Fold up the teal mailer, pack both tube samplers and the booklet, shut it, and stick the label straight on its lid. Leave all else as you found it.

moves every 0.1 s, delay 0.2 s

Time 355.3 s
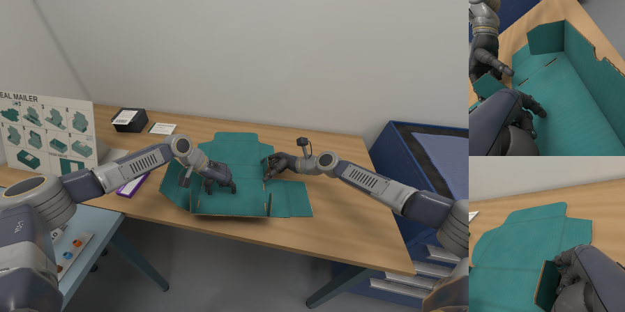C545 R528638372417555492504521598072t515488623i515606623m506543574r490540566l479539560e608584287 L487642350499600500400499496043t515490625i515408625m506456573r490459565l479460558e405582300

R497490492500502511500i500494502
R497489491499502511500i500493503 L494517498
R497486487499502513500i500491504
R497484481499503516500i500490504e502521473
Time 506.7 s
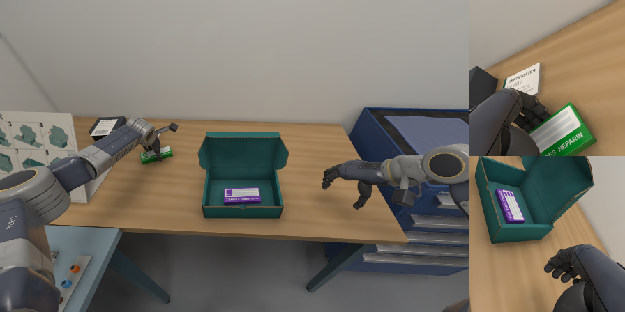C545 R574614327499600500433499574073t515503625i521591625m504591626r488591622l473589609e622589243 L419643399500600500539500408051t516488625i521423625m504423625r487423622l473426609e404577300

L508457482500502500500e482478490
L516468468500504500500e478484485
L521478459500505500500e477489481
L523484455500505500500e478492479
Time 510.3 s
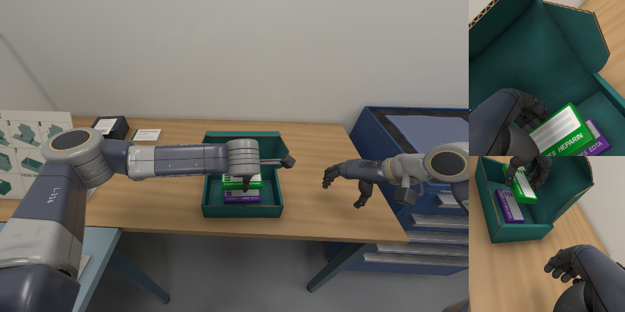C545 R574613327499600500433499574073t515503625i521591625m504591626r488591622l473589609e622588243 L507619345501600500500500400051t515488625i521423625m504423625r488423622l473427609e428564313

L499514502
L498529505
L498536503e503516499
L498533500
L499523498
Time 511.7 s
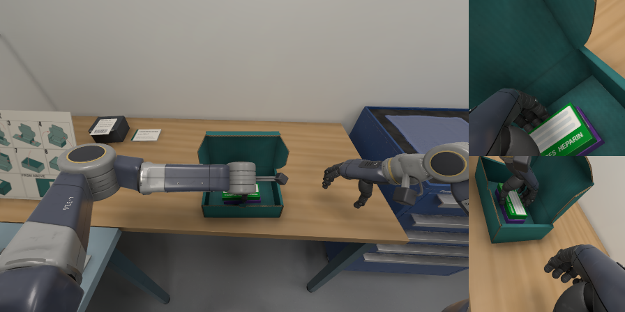C545 R574613327499600500433499574073t515503625i521591625m504591626r488591622l473589609e622588243 L507636347500600500500500400052t516489625i521422626m503422626r488423622l473427609e429573312

L497472497t500504500i500497500m500496500r500496500l500495500
L494459494t500507500i500492500m500491500r500491500l500488500e494478501
L484464483t499514500i500485500m500484500r500484500l499480497e486478498
L474476471t499517499i500481500m500480499r500480500l499478494
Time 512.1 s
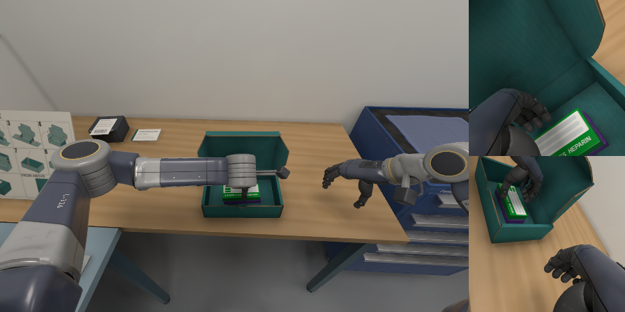C545 R574613327499600500433499574073t515503625i521591625m504591626r488591622l473589609e622588243 L506625345501600500500500400062t516493625i521417626m503417626r488417622l473420610e427568313

L466484465t499512499i500486499
L462488464t500505499
L458491468500499501500e462494481
L454493473499498501500e460492476
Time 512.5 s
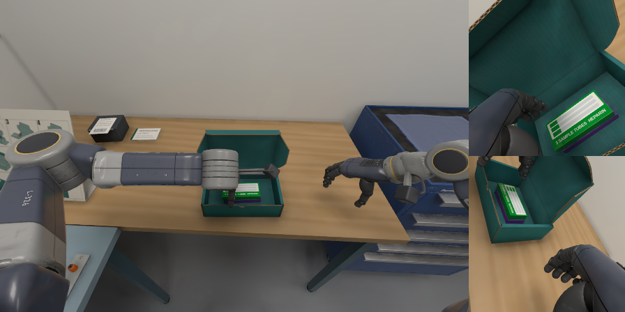C545 R574611327499600500433499574073t515503625i521591625m504591626r488591622l473589609e622587243 L493616332501600501500501400096t515509624i521400626m503397625r488397622l472398604e414563308

L452494479499497500500e456496469
L451494487499497500500e453498462
L450492498500497500500e455495456
L450492506500497500500e460497453
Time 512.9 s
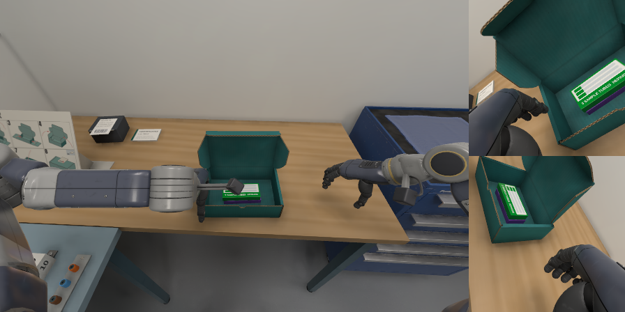C545 R574613327499600500433499574073t515503625i521591625m504591626r488591622l473589609e622588243 L475614324500600500504500400095t515509624i521402626m503397625r488397622l472398604e400562299

L451492514500497500500e466496451
L452492519500497500500
L452492521500497500500
L451492521500497500500
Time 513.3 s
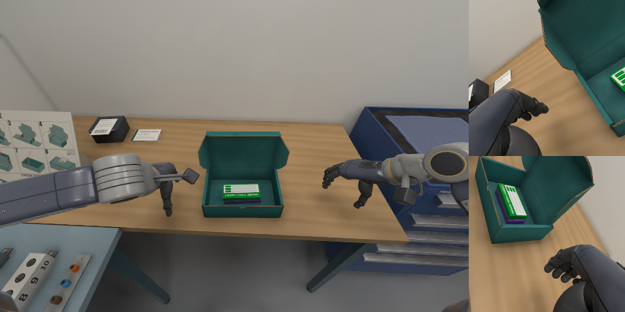C545 R574613327499600500433499574073t515503625i521591625m504591626r488591622l473589609e622588243 L454611328501600500508500400095t515509624i521402626m503397625r488397622l472398604e382561279

Re500500502 L451492521500497500500e489498469
L452492521500496500500e493496476
Re501499500 L452492521501496501500e495498481
L455492519501497501500e498500487
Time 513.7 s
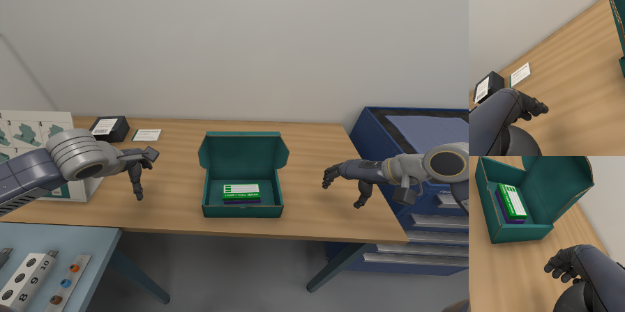C545 R574613327499600500433499574073t515503625i521591625m504591626r488591622l473589609e622588243 L430607339501600500514500401095t515509624i521402626m503397625r488397622l472398604e374560259

L472495511e498502492
Le499500497
L500499499
hold
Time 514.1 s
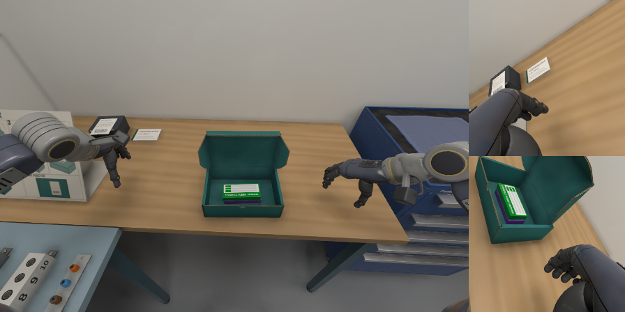C545 R574613327500600500433500574073t515503625i521591625m504591626r488591622l473589609e623588243 L418605344500600500516500401095t515509624i521402626m503397625r488397622l472398604e374560255

B501500499
B508500490
B520500474
B533500457
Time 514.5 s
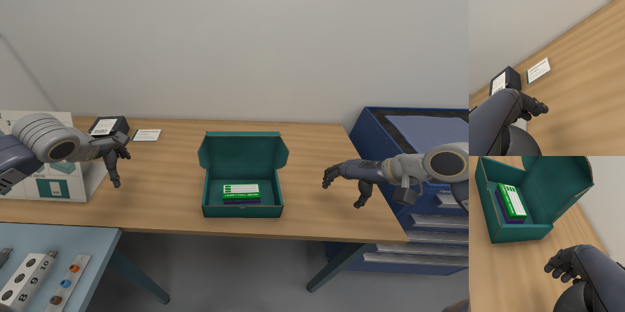C544 R574612328499600501433499574073t515503625i521591625m504591626r488591622l473589609e623588244 L418605345500600501516501401095t515509624i521402626m503397625r488397622l472398604e374560256

L502503505499500500500 B543500444
B548499438
B548499438
L501498498 B542499445
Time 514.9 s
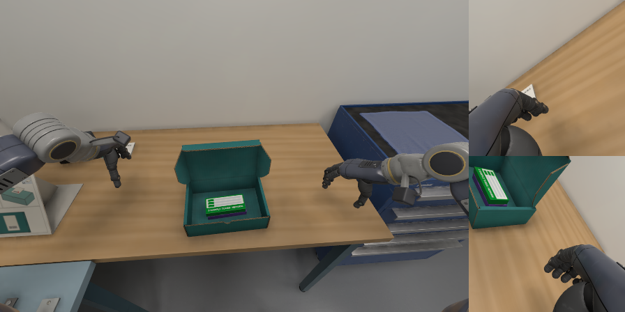C545 R574613328500600500433500574073t515503625i521591625m504591626r488591622l473589609e623588243 L418606344500600500516500401095t515509624i521402626m503397625r488397622l472398604e374560255

B532500457
B520500473
hold
hold
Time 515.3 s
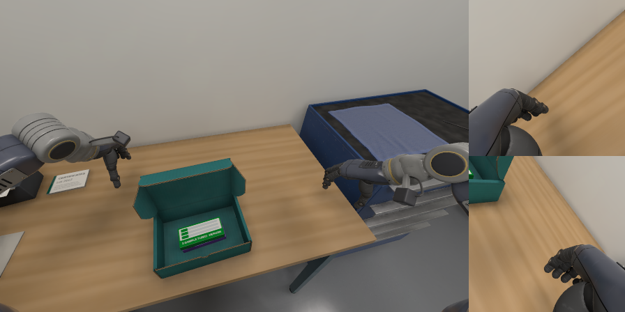C545 R574613326499600500433500574073t515503625i521591625m504591626r488591622l473589609e622588241 L418606343500600500516500401095t515509624i521402626m503397625r488397622l472398604e373560251

hold
hold
hold
hold
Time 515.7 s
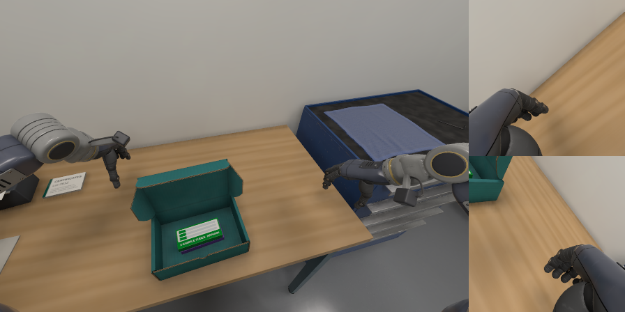C544 R574612328499600501433499574073t515503625i521591625m504591626r488591622l473589609e623588244 L418605344500600500517500401095t515509624i521402626m503397625r488397622l472398604e374560256

hold
hold
hold
hold
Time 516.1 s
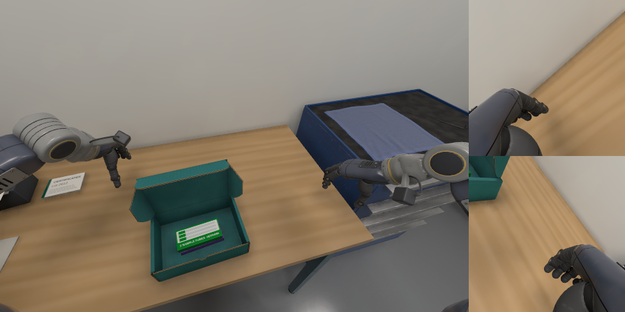C545 R574613327499600500433500574073t515503625i521591625m504591626r488591622l473589609e622588243 L418605344500600500516500401095t515509624i521402626m503397625r488397622l472398604e373560255

L480505504500499500500t500503499i500492498m501497500r500496500l500497499
L460511508500497500500
L451513508500497500500e498509486
L451513508500497500500m500499500e499507490
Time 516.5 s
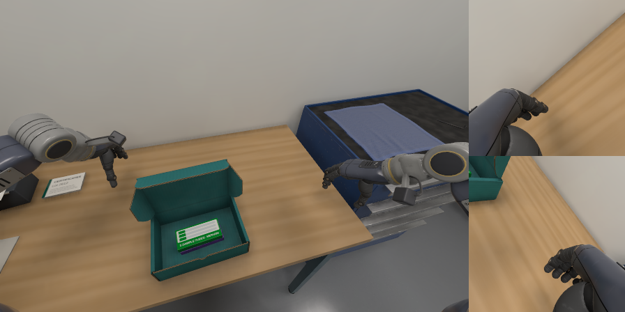C545 R574613327499600500433499574073t515503625i521591625m504591626r488591622l473589609e622588243 L412607346500600500518500402096t515511623i521399626m504395625r488395622l472397603e373561254

L452512509500497500500e499508492
L453512509501497500500e500510495
L453512509501497501500e501511500
L453512508500497501500e501508502
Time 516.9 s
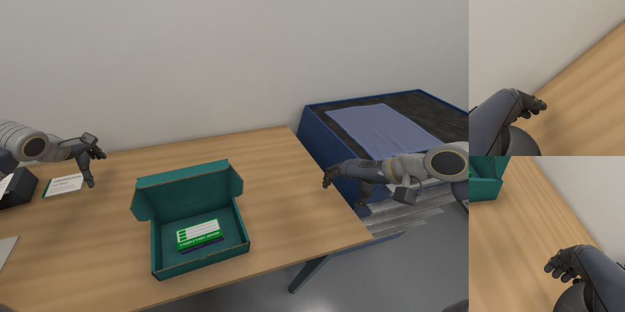C545 R574612327499600500433499574073t515503625i521591625m504591626r488591622l473589609e623588243 L388613350501600500523500403096t515512623i521396625m504394625r488393622l472397603e373566249

L453512508500497500500e501506505
L453512509501497500500
L453512509501497501500
L453512509500496501500
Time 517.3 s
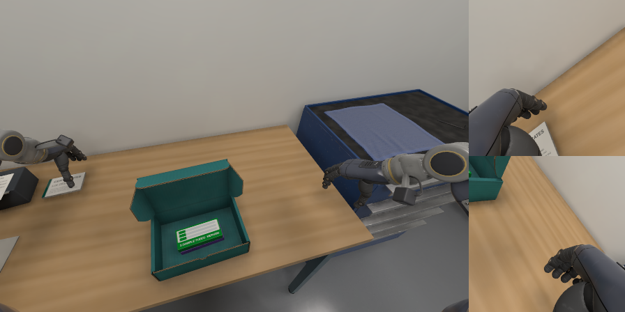C545 R574612327499600500433499574073t515503625i521591625m504591626r488591622l473589609e623588243 L367619354501600500527500404096t515512623i521396625m504394625r488393622l472397603e373569251

L453512509500496500500e505506520
L457510508500497500500e506504521
L473506504e504501515
Le502501504
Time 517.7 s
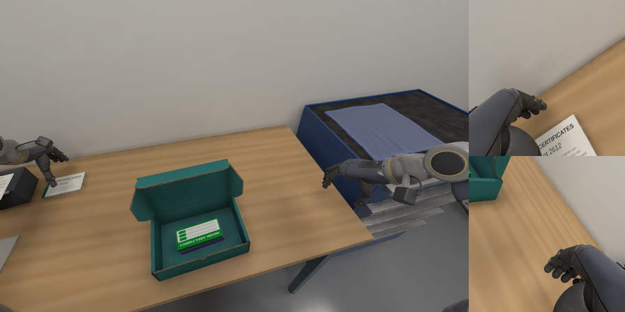C545 R574613327500600500433499574073t515503625i521591625m504591626r488591622l473589609e623588243 L349624358501600500531499405096t515512623i521396625m504394625r488393622l472397603e375572256

hold
hold
hold
hold
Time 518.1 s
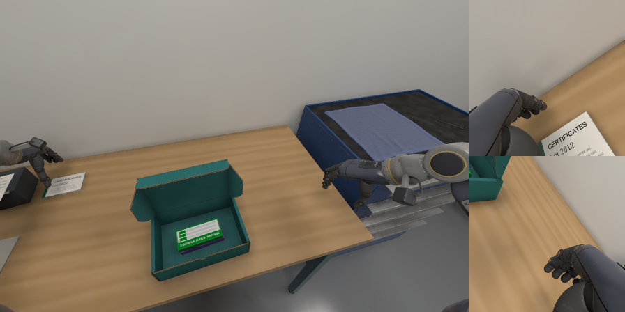C545 R574613327500600500433499574073t515503625i521591625m504591626r488591622l473589609e623588243 L345625359500600500532499405096t515512623i521396625m504394625r488393622l472397603e376573260

hold
hold
L501498499
hold
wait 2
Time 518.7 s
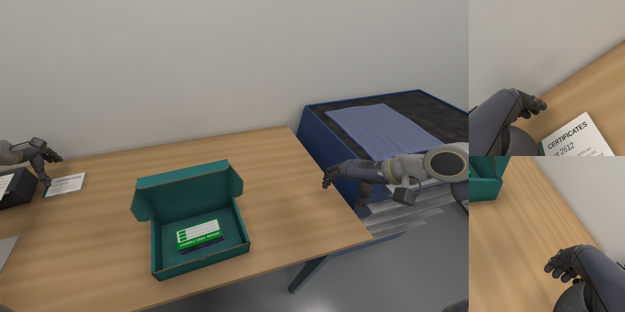C545 R574613327500600500433499574073t515503625i521591625m504591626r488591622l473589609e623588243 L345625359500600500532499405096t515512623i521396625m504394625r488393622l472397603e376573260

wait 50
L501502499
L502515499
L502529499
L502535499
L501533499
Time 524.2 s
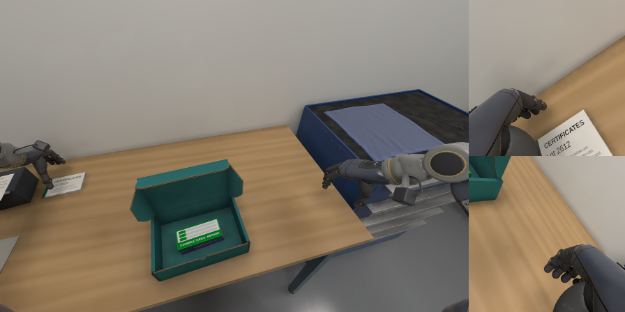C545 R574613327499600500433499574073t515503625i521591625m504591626r488591622l473589609e622588243 L345632359500600499532499405096t515512623i521396625m504394625r488393622l472397603e376577260

L501523498e503509502
L501511498
L500502499
hold
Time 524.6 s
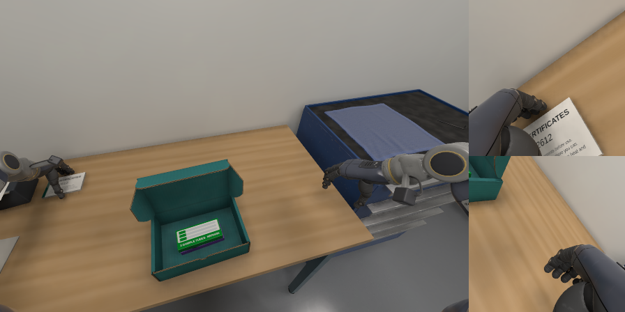C545 R574613327499600500433499574073t515503625i521591625m504591626r488591622l473589609e623588243 L346642359500600500532500405096t515512623i521396625m504394625r488393622l472397603e378581261

L500501499500500500500
hold
hold
hold
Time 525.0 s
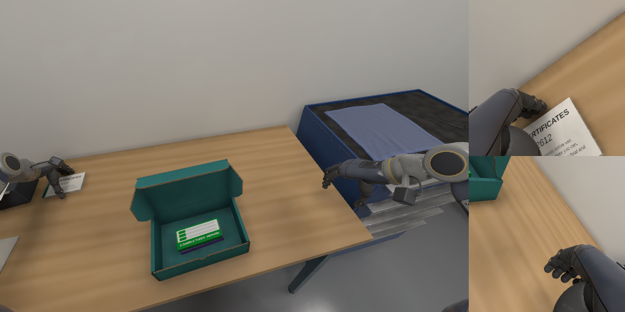C545 R574613327499600500433499574073t515503625i521591625m504591626r488591622l473589609e622588243 L345642359500600501532501405096t515512623i521396625m504394625r488393622l472397603e378582260

hold
Lm499499501
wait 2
Lm499498500
Lt500488502i500507501m500506500r500507500l500506503
Lt500483502i500512501m500511500r500512500l500510505
Lt500485501l500510505
Lt500498500i500506499m500512500r500511500l500512503
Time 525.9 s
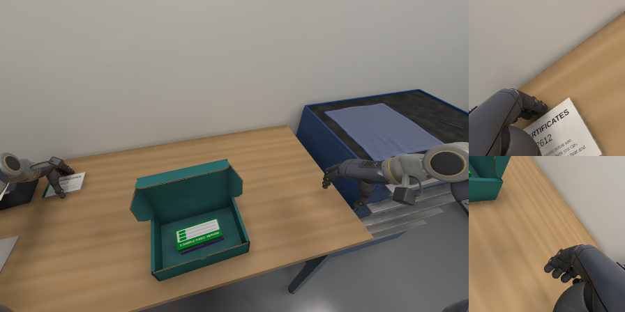C545 R574613327499600500433499574073t515503625i521591625m504591626r488591622l473589609e622588243 L345642359500600501532501405088t515503625i521403627m504397625r488400622l473404606e378582260

Lt500504500i500494499m500512500r500499500l500511502
Lm500512500l500513500
Lm500508501l500511500
Lt500491501i500506500m500499500l500490499
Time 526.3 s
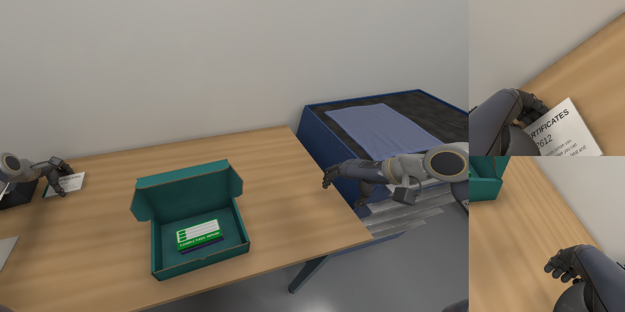C545 R574613327499600500433499574073t515503625i521591625m504591626r488591622l473589609e622588243 L345642359500600501532501405087t515505624i521400625m504407625r488404622l473419610e378582260

Lt500483501i500511501m500499500r500501500
Lt500479501i500512501m500501500
Lt500484501m500505500
Lt500484501i500509501m500508500r500501500
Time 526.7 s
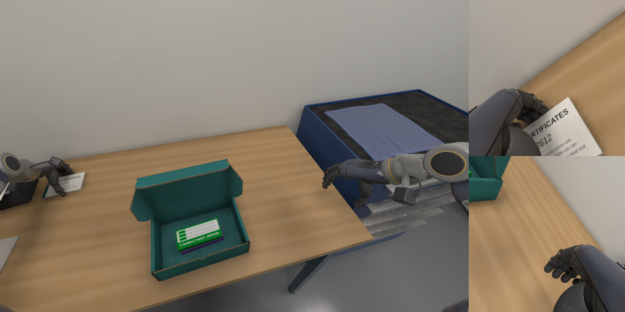C545 R574613327499600500433499574073t515503625i521591625m504591626r488591622l473589609e622588243 L345642359500600501532501405081t515501625i521405625m504405625r488403622l472409609e378582260

hold
Lr500501500
hold
L500493499
L501474498
L506458497500501500500
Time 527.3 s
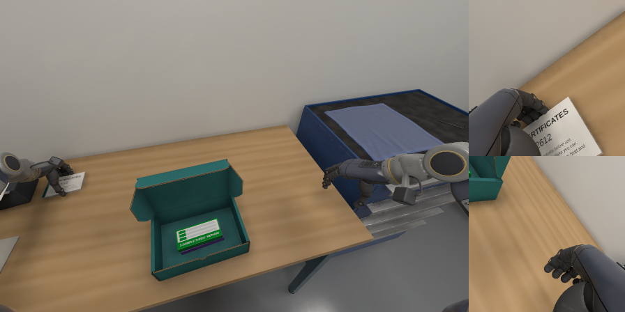C545 R574613327499600500433499574073t515503625i521591625m504591626r488591622l473589609e622588243 L346642359500600500532500405080t515501625i521405626m504405625r488404622l472409608e378582261

L516459492e492479486
L528468487500502500500
L538477482
L544482481500503500500
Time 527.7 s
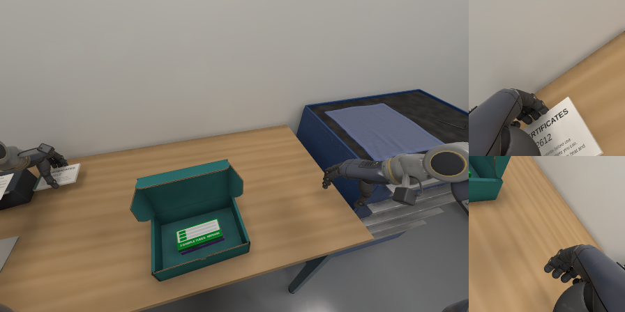C545 R574613327500600500433500574073t515503625i521591625m504591626r488591622l473589609e623588243 L350627357500600500531500405080t515501625i521405626m504405625r488404622l472409608e375575256

L545484480500503499500e496489478
L545484480500503499500
L545484480499503499500
L545484480499503500500
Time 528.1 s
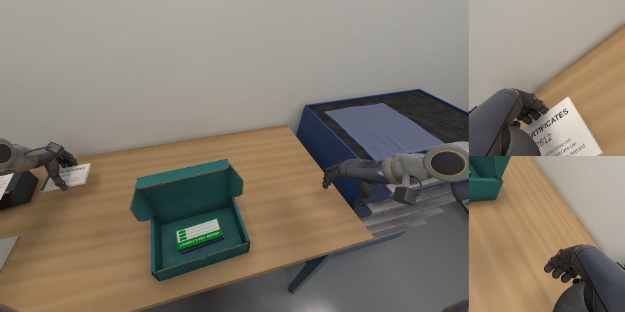C545 R574612327500600500433500574073t515503625i521591625m504591626r488591622l473589609e623587243 L371618348500600501526501404080t515501625i521405626m504405625r488404622l472409608e373569243

L545484480500503500500e499489489
L545484480500503499500
L545484480
L545484481499503500500
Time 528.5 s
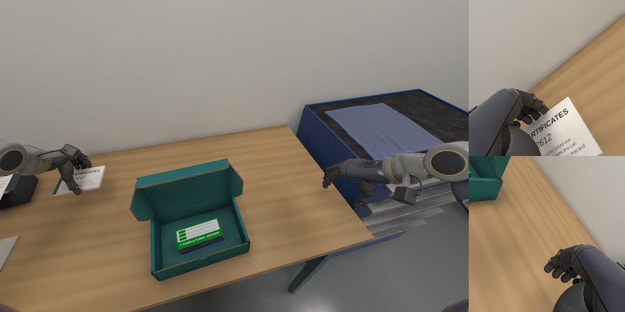C545 R574612327500600500433500574073t515503625i521591625m504591626r488591622l473589609e623587243 L391611339500600501522501403080t515501625i521405626m504405625r488404622l472409608e372565238

L545484481500503500500e500486504
L538487483500502499500
L520492490
hold
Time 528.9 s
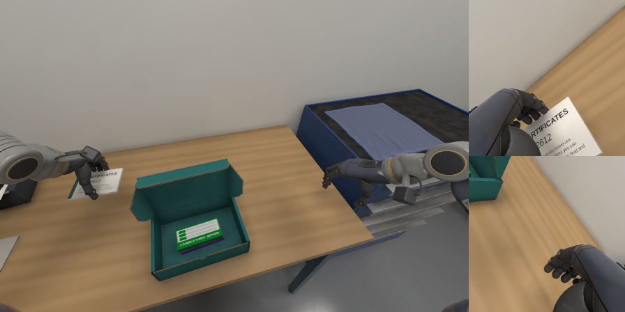C545 R574612328499600500433500574073t515503625i521591625m504591626r488591622l473589609e623588243 L408606332500600501519501402080t515501625i521405626m504405625r488404622l473409608e372562238

L499500500499501500500
L499500500
hold
B498499502
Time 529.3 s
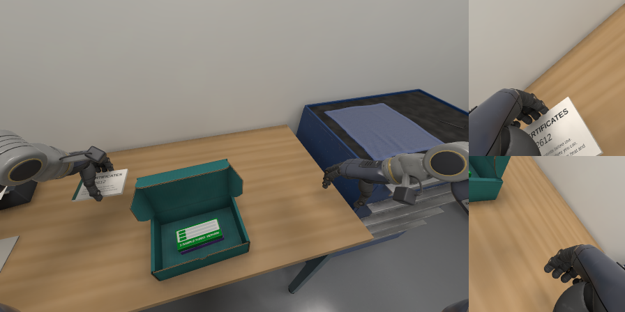C545 R574612328499600500433500574073t515503625i521591625m504591626r488591622l473589609e623588243 L411605331500600500518500402080t515501625i521405626m504405625r488404622l473409608e372560239

B490496508
B477492518
L501498495501500500500 B464487528
B454482536
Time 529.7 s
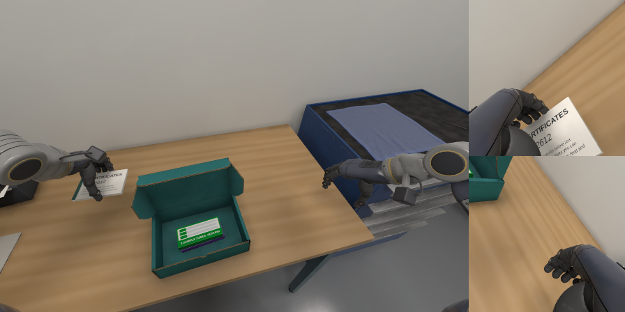C545 R574613326500600500433500574073t515503625i521591625m504591626r488591622l473589609e623587241 L411605330500600499518499402080t515501625i521405626m504405625r488404622l473409608e373560237

B447479542
B444478544
B446479543
B451481539
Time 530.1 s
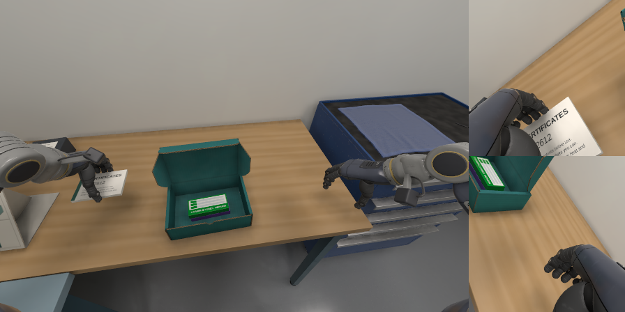C544 R574612327500600501433499574073t515503625i521591625m504591626r488591622l473589609e623588243 L411604331500600500518500402080t515501625i521405626m504405625r488404622l473409608e372560239

B459484533
B469488525
B482493515
hold
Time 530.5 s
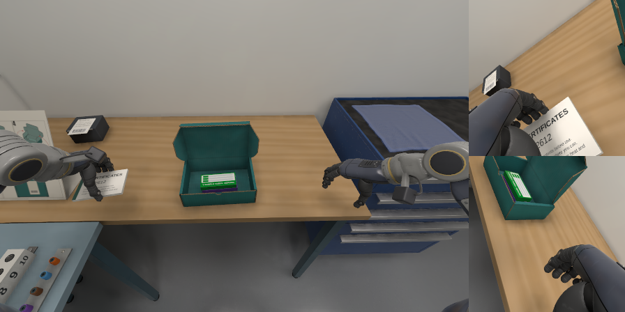C544 R574612328499600501433499574073t515503625i521591625m504591626r488591622l473589609e622588245 L411604332500600500518500402080t515501625i521405626m504405625r488404622l473409608e371561243

hold
hold
hold
hold
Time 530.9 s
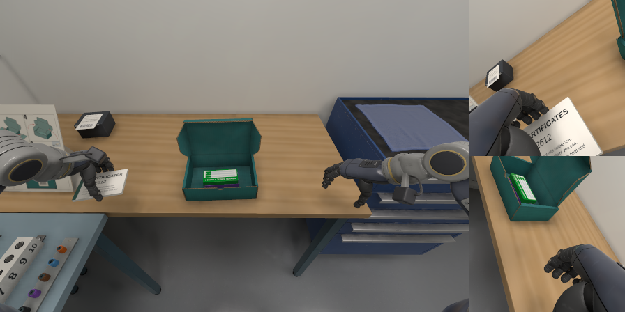C545 R574613328499600500433500574073t515503625i521591625m504591626r488591622l473589609e622588243 L411605331500600500518500402080t515501625i521405626m504405625r488404622l473409608e372560239

hold
hold
hold
hold
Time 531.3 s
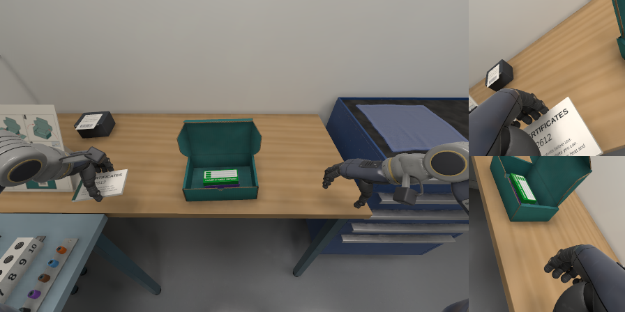C545 R574612328499600500433499574073t515503625i521591625m504591626r488591622l473589609e622588244 L411605331500600500518500402080t515501625i521405626m504405625r488404622l473409608e372560239

hold
R494496518500498508500 L521503502500501500500
R488492537500497515500 L542506506500502500500
R486493547500496517500 L551509510500503500500e504499546
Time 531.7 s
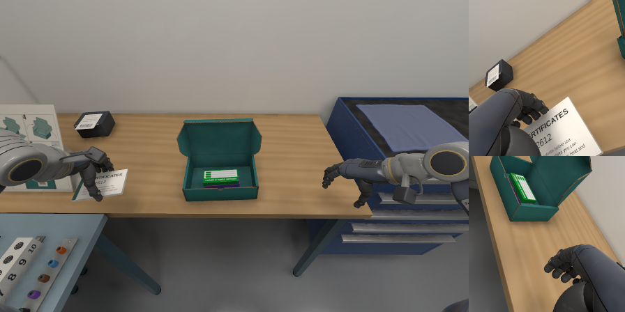C545 R574612328498600500433499574073t515503625i521591625m504591626r488591622l473589609e623588243 L412605331500600500518500402080t515501625i521405626m504405625r488404622l472409608e372560239

R485493547501496518500 L550509511500503500500e508499549
R483492543501497518500 L549508509500503500500e511498549
R481491539501497518500 L549507507501503500500
R477491537501497518500 L548507507501503500500
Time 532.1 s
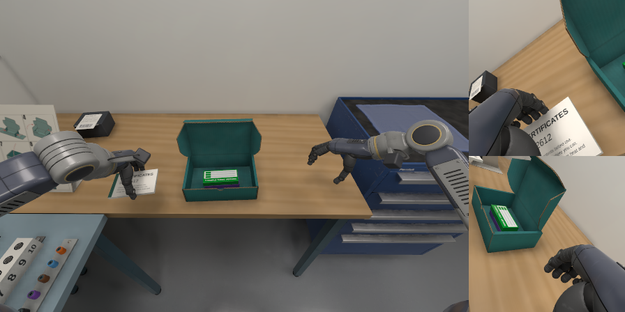C545 R566609348472596499431480570073t515503625i521591625m504591626r488591622l473589609e618591260 L433609335500600500514500401080t515501625i521405626m504405625r488404622l473409608e374561257

R473492535501497518500e480504535 L549508508500504500500e525503549
R469494533501496517500 L549509509500503500500
R467493530501496517500 L548508510500503500500
R463493527501497518500 L546508511500503499500e536504540
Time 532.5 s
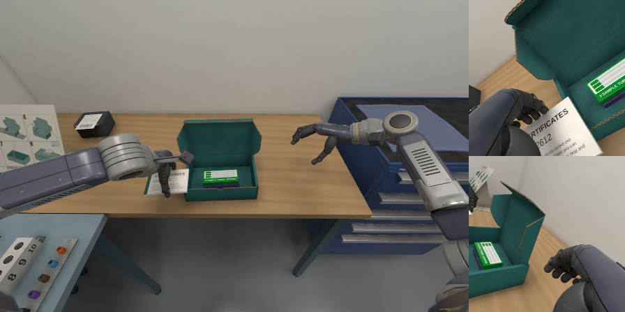C545 R554605365447585497435462566073t515503625i521591625m504591626r488591622l473589609e610593276 L455613340500600500509500400080t515501625i521405626m504405625r488404622l473409608e383561279

R460493525501497518500 L544507515e537502536
R459493524500497517500 L541506521501502500500e537502532
R462494522500497516500 L537506527
R476496513501498510500 L534505533
